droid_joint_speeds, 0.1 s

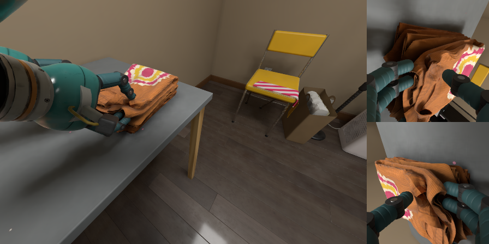R joints 100 -4 -99 86 51 -95 -32, 407 130 877, 71 -19 -68, -56 42 -71, 37, tips 0 -28 145, 12 26 146, -12 26 146. L joints 57 86 -80 122 -148 21 68, 460 252 878, 60 -42 -68, 69 -17 71, 36, tips 0 27 146, 12 -26 147, -12 -26 146. Torso joints 487. Base. Head 0 45. Camera 189 0 1046, 71 0 -71, 0 -100 0

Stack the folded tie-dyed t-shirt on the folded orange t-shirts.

[-0.01, -0.09, 0.06, 0.04, 0.03, -0.08, 0.09, 0.71, 0.000, 0.000, 0.000, 0.000, 0.000, 0.000, 0.000, 0.000, 0.000, -0.14, 0.16, 0.06, 0.16, -0.06, -0.02, 0.04, 0.71, 0.000, 0.000, 0.000, 0.000, 0.000, 0.000, 0.000, 0.000, 0.000, 0.000, 0.000, 0.000, 0.00, 0.00, 0.00]
